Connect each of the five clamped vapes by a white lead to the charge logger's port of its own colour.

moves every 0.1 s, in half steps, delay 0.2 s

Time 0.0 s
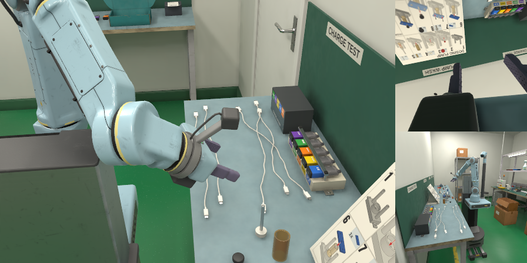C533 R509599369574561529467495594072e428525409

hold
B501500497
B502500490
B504500480
B507500469
B509500459
B511501450
B513501443
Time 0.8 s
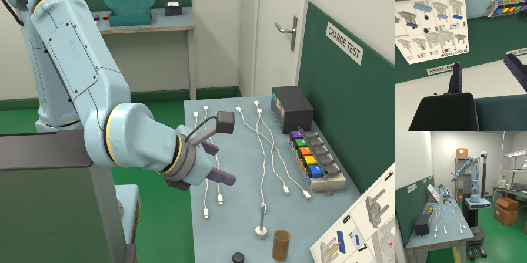C533 R506599365576561524473495596072e428525412

B515501436
B517503431
B518504426
B518505422
B518507421
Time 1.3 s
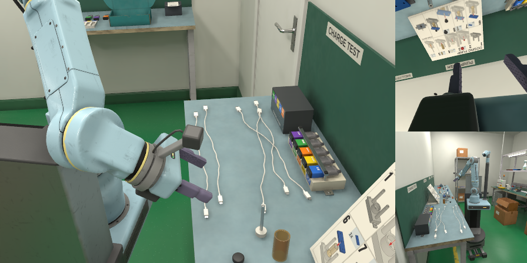C533 R492599353579561503500495600072e429525419

B518508419
B517508421
B516509423
B515509427
B514510430
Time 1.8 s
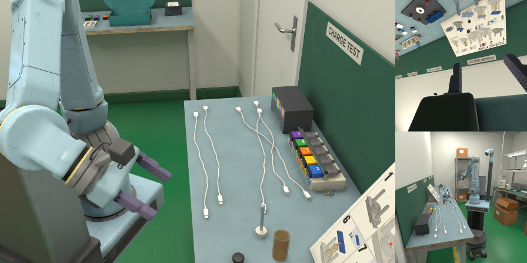C533 R473599346577561482526495596072e430525426

B511510437
B509508444
B508507452
B506507461
B504505470
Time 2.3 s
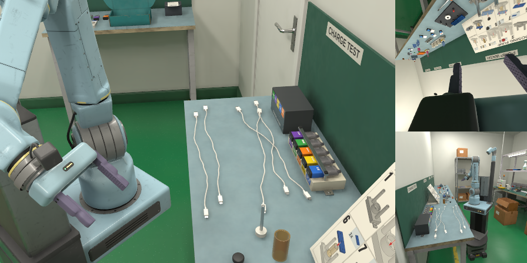C533 R451599344570561463550495586072e430525432

B502502480
B500500491
hold
hold
hold
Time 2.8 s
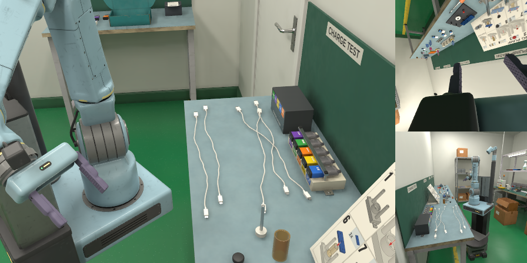C533 R445599344567561458556495583072e430525433

hold
R509502502499496502500
R518504506495490505500
R535506509492482508500
R549508514488476511500
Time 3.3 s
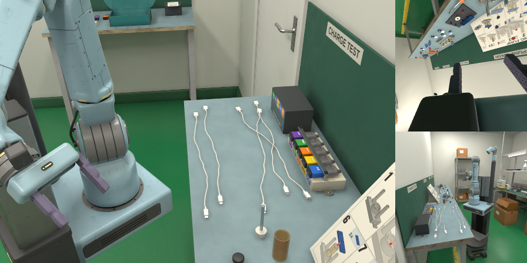C533 R448599345568562460551499586072e430525433

R558510518487470514500
R561510519485468514500
R561510521485466514500
R560510524485466514500
R558510524485468512500
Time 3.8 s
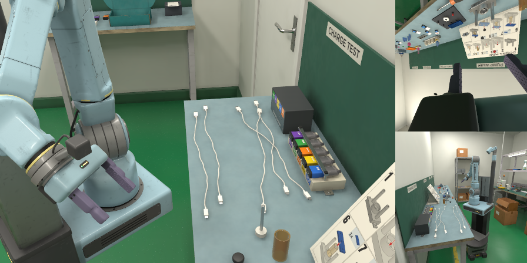C533 R463602349569566470527514595072e431525434

R558512526485468512500
R559512530485466512500
R558512533485466512500
R557512535484466510500
R557514535484466510500
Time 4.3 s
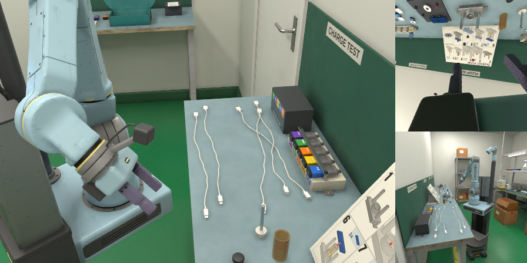C533 R480605358569571483491532594072e432525435

R557514537484466510500
R556514539484466508500
R555512544484466508500
R553512544486466508500
R551514547486464508500
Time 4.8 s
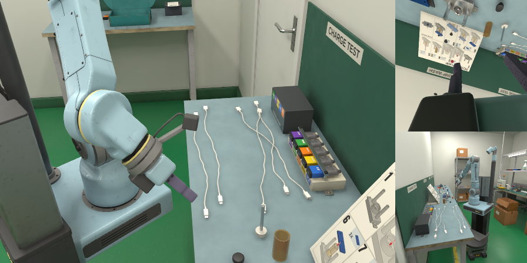C533 R494609368566574493462542582072e434525435

R550516549483464506500
R548514552483466506500
R547514554485466506500
R546514556485464506500
R544516559485464504500
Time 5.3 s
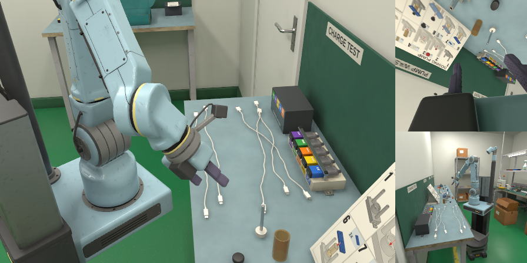C533 R509613383562579504433550555072e437525435

R543516563485464504500
R544516565485464504500
R542516568485464504500
R539518571485466504500
R537518573485464504500
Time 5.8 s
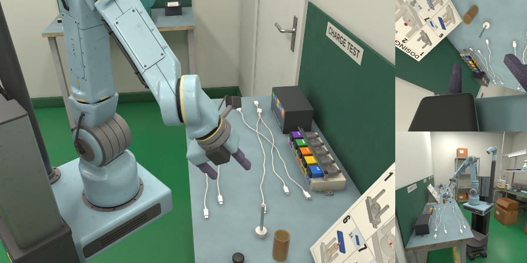C533 R519617399557582511419553525072e441525436

R535518573486464502500
R534518576486464502500
R531518579485464500500
R529518581487464497500
R527518582487464497483
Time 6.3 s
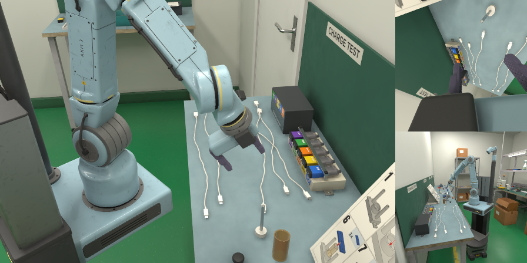C533 R529622420550585517416553489072e446526437

R525518580487462497500
R521520581488462495500
R519520582490464494500
R515520583488464495500e526506497
R515518581488464493500
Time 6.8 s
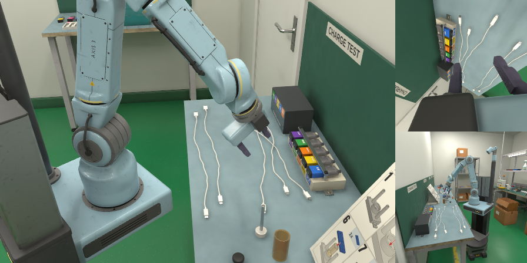C533 R535628442546585525428552455055e453527438

R512518578488464493500
R511520582488462495500
R508520580490462494500
R506520581490464492500
R506520581490464492500
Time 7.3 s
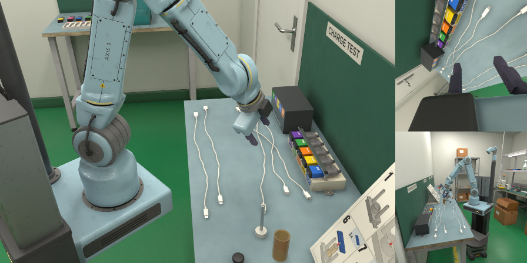C533 R538633464542585531452550428055e461529439

R506520585490464492500
R504522588490464492500
R500520589491462490500
R501520591491462490500
R497522594492464492500
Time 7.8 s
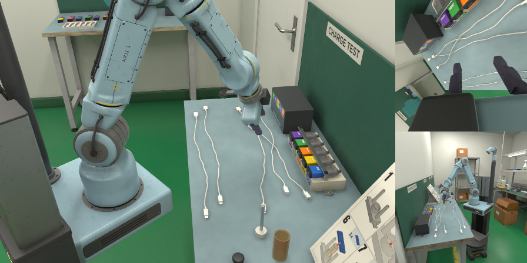C533 R539639488537586536484544412055e472533444

R496522596492464492500
R493522593491464490500
R491522591491464490500
R491522591491464490500
R490522589493464489500
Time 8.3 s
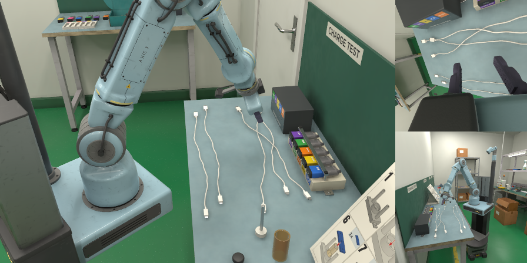C533 R537646515530586541522536409055e481539457

R489524584493464489500
R489524579493462489500
R491524577493464489500
R492526572493464489500
R493526562493464489500
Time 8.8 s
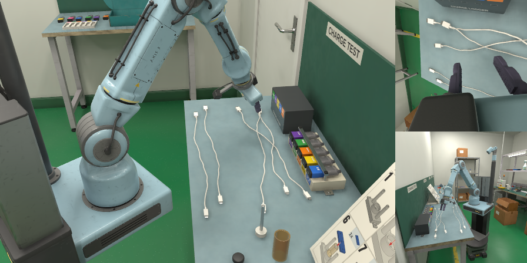C533 R534652535525586545552527419055e487546472

R498524548495464489500
R502524541495464489500
R506526540495462489500
R507528533495462489500
R508526525496464486500
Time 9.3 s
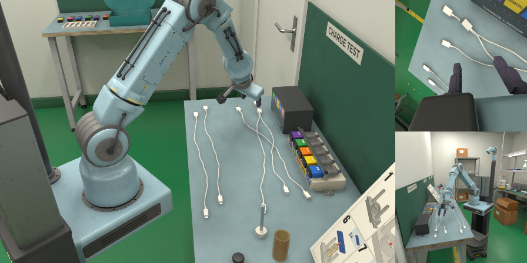C533 R534659549517586547579516441055e493554480

R509526520496464486500
R509526520497464488500
R511530520497464488500
R511530518497468488500
R508524514498476492500
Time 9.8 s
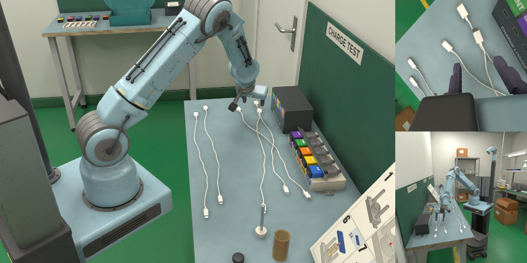C533 R537666555511586549596504472055e502563481

R506514509499484496500
R503506503
R500502500499498498500
hold
R500500500
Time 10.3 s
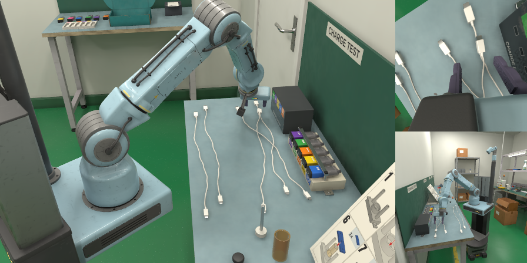C533 R538670558508587550599500485055e505568481

hold
hold
R503512503500498500497
R506524509500496500500
R508536516500494500500
R508540523500492500500
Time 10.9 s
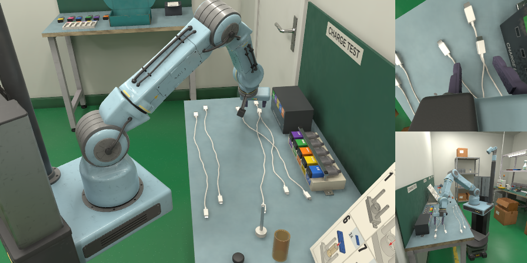C533 R539673559507587550599500487052e507570482

R505536519
R504522514
R502510506
hold
hold
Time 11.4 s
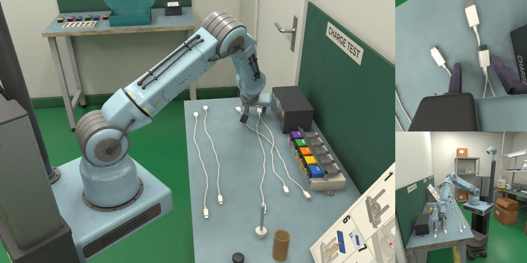C533 R540680563505587550599500490052e510578486

R500498500500500500469
hold
hold
hold
hold
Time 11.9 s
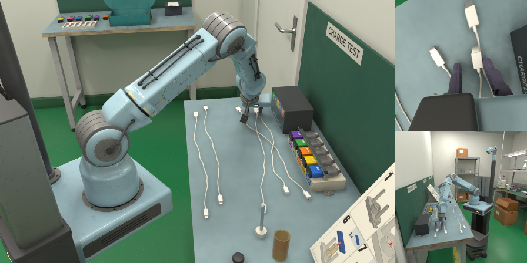C533 R540680563505587550599500490024e510577486

hold
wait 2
R501504502
R500506506500500500479
hold
hold
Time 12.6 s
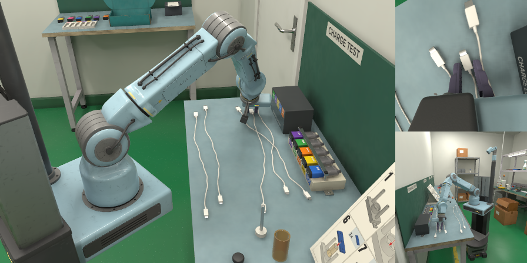C533 R540681563505587550599500490016e510578486

hold
hold
hold
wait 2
R499488498
R501476498500504500500
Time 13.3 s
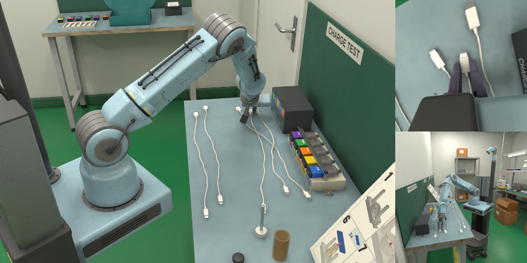C533 R540681563505587550599500490015e510578487

R503468495500516500500
R502468493500528500500
R504466491500534500500
R505466488500536500500
R505468486500536500500
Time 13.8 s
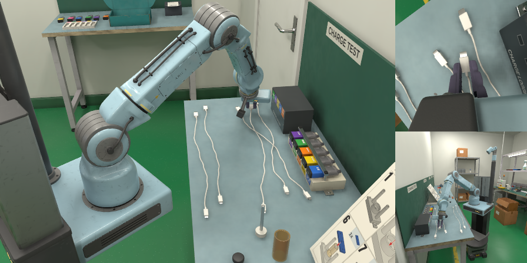C533 R540673562514587548596500472015e503570489

R504472484500536500500
R508474482500536500500
R509480479500536500500
R512484474500536500500
R513488472500536500500
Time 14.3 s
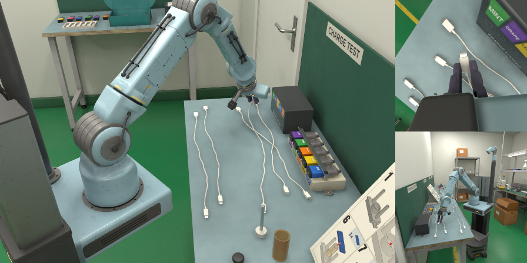C533 R543665556531587540579500439015e490561495

R515492469500536500500
R514498467500536500500
R515502469500538500500
R517504471500538500500
R518508473500536500500
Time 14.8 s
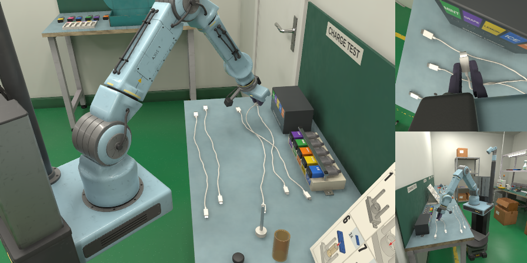C533 R547664548542587527554500416015e479559502

R520512472498536501500
R521516476498536501500
R522516480500536500500
R524518479500534500500
R521520484500532500500
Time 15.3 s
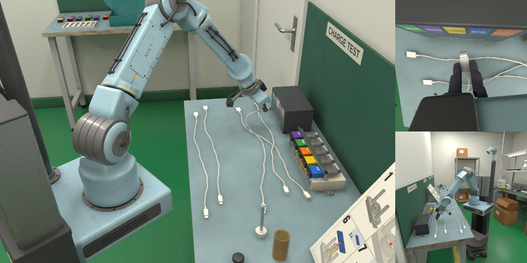C533 R552668541548587511522500403015e472566514

R516516490499524498500
R511510493499514498500
R505504497500506500500
hold
hold
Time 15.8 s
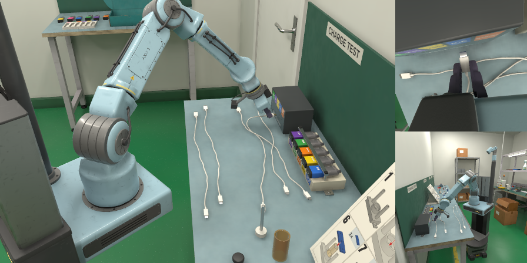C533 R555671539550587503507500400015e469573521

hold
hold
hold
hold
R508500500
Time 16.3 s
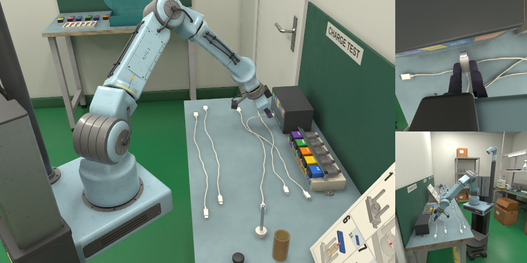C533 R555671539550587504507500400015e469573521

R517502502e506514507
R519502501e506514507
R515500502e509510502
R516498500500502500500e510508499
R519500501
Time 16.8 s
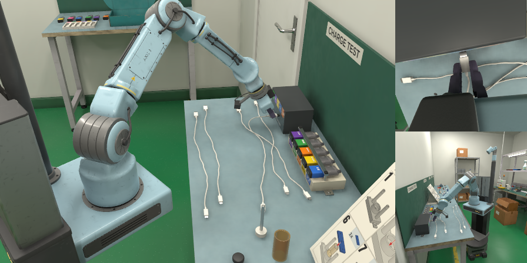C533 R559671540550587504507500400015e470576522

R523500500
R525500500
R523500500
hold
R510500499
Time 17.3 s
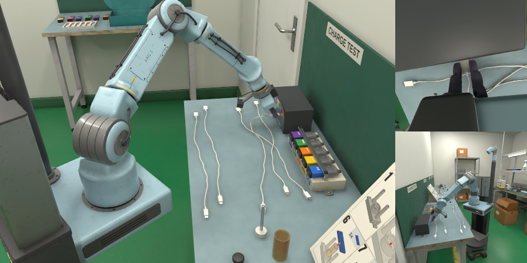C533 R560671540548588503506500400015e472577522

R504500499
R500500500
R498500499
R498500499
hold
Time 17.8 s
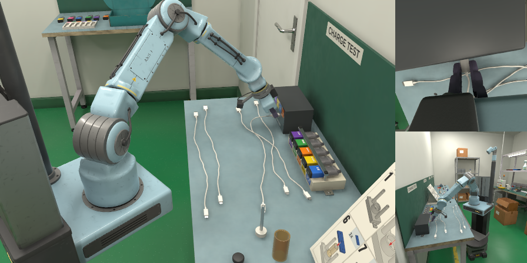C533 R560671540550587503506500400015e471576522

hold
hold
hold
R498500499500500500510
R498500499500500500506
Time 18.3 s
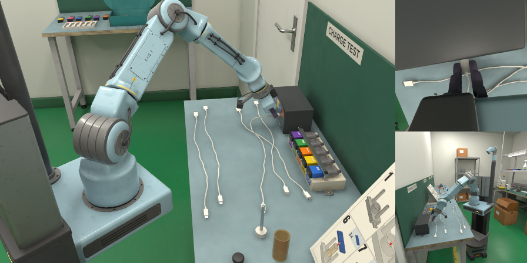C533 R560671540550587503506500400015e471576522

hold
R498500499
hold
hold
R490488501
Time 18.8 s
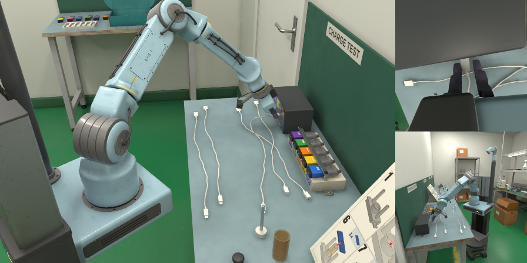C533 R560671540550587504506500400021e471576522

R484476500498498501504
R480472503500488500500
R481480507500476500500
R480480509500468500500
R476478512498462501500
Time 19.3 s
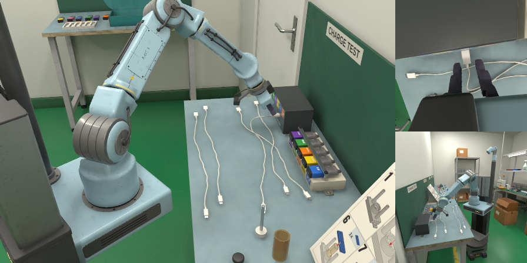C533 R556665541549587509518500402025e470570518

R478478512498460501500
R478480512500462500500
R476484512500462500500
R477486514500462500500
R477488516500460500500
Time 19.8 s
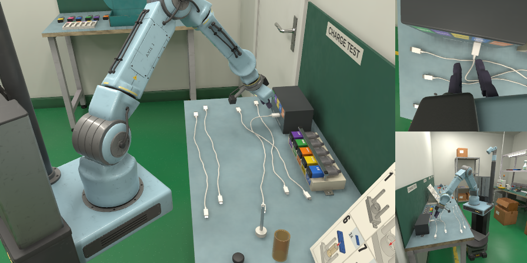C533 R550661544544587524549499413025e477558503

R477492516500460500500
R475498517501462502500
R476502519501462502500
R474504521500462500500
R474506521498462501500
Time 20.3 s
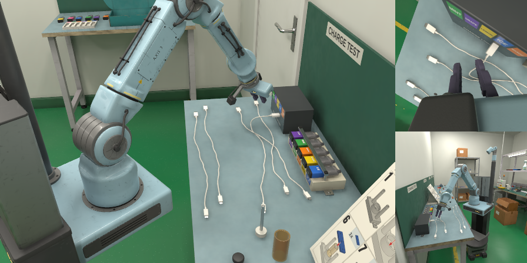C533 R544659548532587538577500436025e486555490

R477508522498460501500
R478510520500460500500
R478514518501462502500
R478514520501462502500
R480516520500462500500
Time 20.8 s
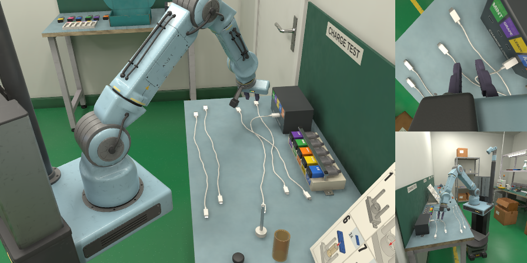C533 R537662555514587547596500472025e496558483

R482518517500462500500
R480520518500462500500
R482522519500462500500
R482522519500462500500
R483522515498466501500e522532507
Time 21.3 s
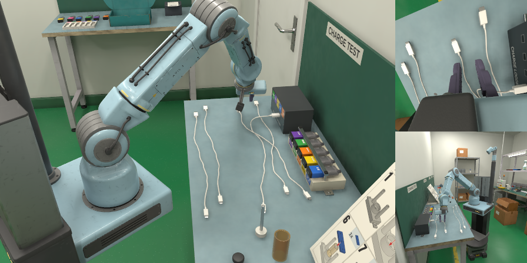C533 R531667560497587549600499508025e505566480

R488516509498474501500e516524506
R492512508501484502500e511516503
R497506503501492502500
hold
hold
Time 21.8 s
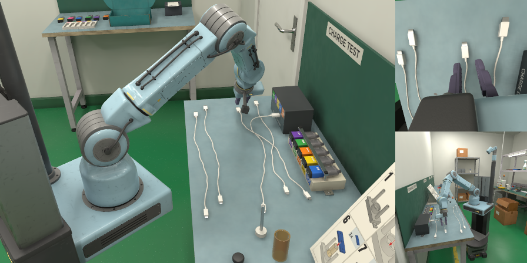C533 R529670562487587547597500525025e509572481

hold
hold
R501506502500502500500
R500512506500506500500
R495524512500512500500
R493532514500514500500
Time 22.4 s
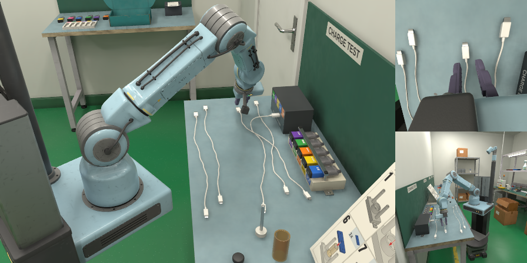C533 R529672563489587547597500522025e509573482

R496534516500510500500
R498530515
R497524513499502498500
R499518511
hold
